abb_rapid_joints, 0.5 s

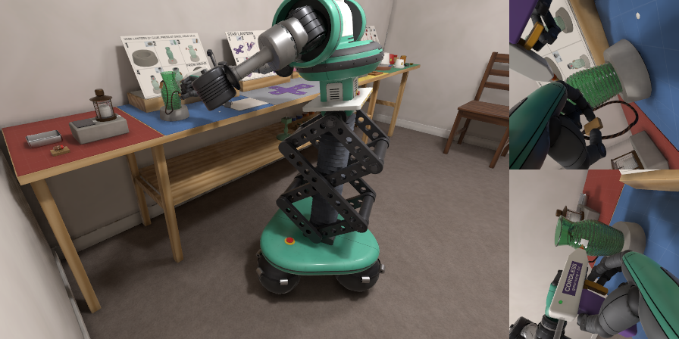R joints 62 9 -28 40 106 -83 26, 589 11 904, -60 79 12, 67 57 -47, 47, tips 15 16 125, 24 78 126, 6 78 126, -10 42 59, -21 40 54. L joints 60 46 -77 114 -17 -73 12, 591 183 865, 65 68 -32, -72 69 0, 4, tips 17 -33 106, 18 -59 108, 7 -45 63, -10 -43 56, -22 -42 51. Torso joints 204. Base. Camera -222 1031 1151, 42 -77 -49, -88 -47 0
T_ROB_R: MoveAbsJ [61.8,8.9,-27.9,40.3,106.4,-83.4,25.6], vmax, fine, tool0;
T_ROB_R: g_MoveTo 47.1;
T_ROB_R: Set_thumb [14.5,15.8,124.8];
T_ROB_R: Set_index [24.1,77.7,125.7];
T_ROB_R: Set_middle [5.6,78.2,125.9];
T_ROB_R: Set_ring [-9.8,41.6,59.4];
T_ROB_R: Set_little [-21.4,40.5,53.9];
T_ROB_L: MoveAbsJ [60.4,46.3,-77.2,114.2,-16.8,-73.2,11.5], vmax, fine, tool0;
T_ROB_L: g_MoveTo 4.0;
T_ROB_L: Set_thumb [17.3,-33.0,106.4];
T_ROB_L: Set_index [18.2,-59.0,107.8];
T_ROB_L: Set_middle [6.6,-45.1,62.5];
T_ROB_L: Set_ring [-9.9,-42.8,55.5];
T_ROB_L: Set_little [-21.9,-42.2,50.7];
Set_torso [204.1];
Set_base [0.0,0.0,0.0];

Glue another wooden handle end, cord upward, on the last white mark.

T_ROB_R: MoveAbsJ [58.3,17.5,-25.8,49.0,106.7,-89.4,26.4], vmax, fine, tool0;
T_ROB_R: g_MoveTo 32.7;
T_ROB_R: Set_thumb [14.8,22.0,123.7];
T_ROB_R: Set_index [24.0,74.5,125.5];
T_ROB_R: Set_middle [5.5,74.5,125.3];
T_ROB_R: Set_ring [-9.8,40.8,61.0];
T_ROB_R: Set_little [-20.6,39.4,56.1];
T_ROB_L: MoveAbsJ [61.0,36.7,-76.7,110.2,-18.5,-83.9,9.8], vmax, fine, tool0;
T_ROB_L: g_MoveTo 0.0;
T_ROB_L: Set_thumb [17.1,-36.1,105.2];
T_ROB_L: Set_index [19.2,-53.9,105.0];
T_ROB_L: Set_middle [6.6,-45.1,62.4];
T_ROB_L: Set_ring [-10.0,-43.1,55.2];
T_ROB_L: Set_little [-21.3,-41.3,51.4];
Set_base [0.0,-0.2,0.0];
